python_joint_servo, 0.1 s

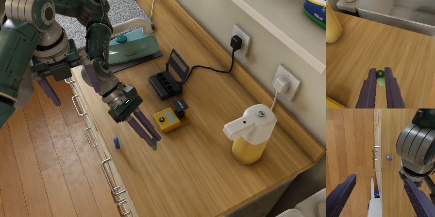R joints 90 3 -67 93 -89 106 -39, 288 43 283, 1 12 -99, 78 62 9, 80. L joints 56 38 -82 107 20 -60 -115, 450 81 110, 69 -21 -69, -29 -96 0, 13. Torso joints 671. Camera 614 -315 774, -20 59 -78, 95 30 -2
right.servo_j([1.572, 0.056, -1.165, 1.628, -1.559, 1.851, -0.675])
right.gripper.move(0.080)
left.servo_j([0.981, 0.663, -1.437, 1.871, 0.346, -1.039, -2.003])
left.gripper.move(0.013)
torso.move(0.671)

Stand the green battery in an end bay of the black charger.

left.servo_j([0.941, 0.785, -1.395, 1.982, 0.298, -1.153, -1.875])
left.gripper.move(0.000)
